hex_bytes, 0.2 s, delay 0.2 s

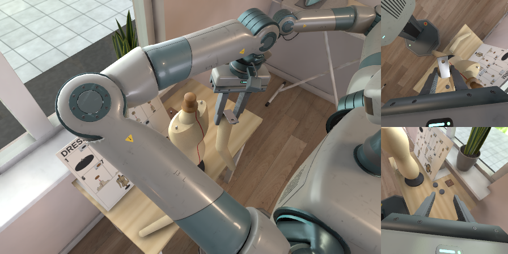R 178 675 765, -65 74 -16, -24 0 97, 59. L 117 544 420, -9 99 -8, -98 -10 -17, 39. Base. Camera 948, 3 81 58, 100 -4 0

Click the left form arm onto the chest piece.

8008008008008008008A15F985A88D83A68CA42C48800800800
